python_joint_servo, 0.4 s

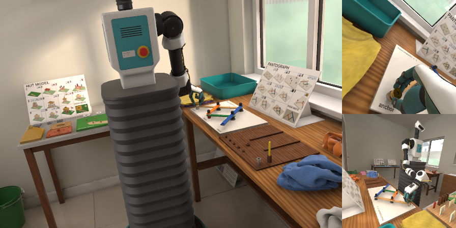R joints 14 7 73 -30 -89 95, 427 -397 59, 1 0 -100, -10 -100 0, 17, tips 14 31 124, 24 62 125, 6 63 125, -10 43 56, -22 42 51. Torso joints 443. Base. Camera -1266 114 634, 92 -18 -34, -24 -96 -12
arm.servo_j([0.245, 0.129, 1.271, -0.522, -1.556, 1.654])
arm.gripper.move(0.017)
arm.move_thumb(0.014, 0.031, 0.124)
arm.move_index(0.024, 0.062, 0.125)
arm.move_middle(0.006, 0.063, 0.125)
arm.move_ring(-0.010, 0.043, 0.056)
arm.move_little(-0.022, 0.042, 0.051)
torso.move(0.443)
base.move(0.000, 0.000, 0.000)

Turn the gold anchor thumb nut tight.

arm.servo_j([0.248, 0.129, 1.270, -0.521, -1.565, 1.655])
arm.gripper.move(0.024)
arm.move_thumb(0.014, 0.026, 0.124)
arm.move_index(0.023, 0.067, 0.125)
arm.move_middle(0.006, 0.068, 0.126)
arm.move_little(-0.021, 0.041, 0.051)
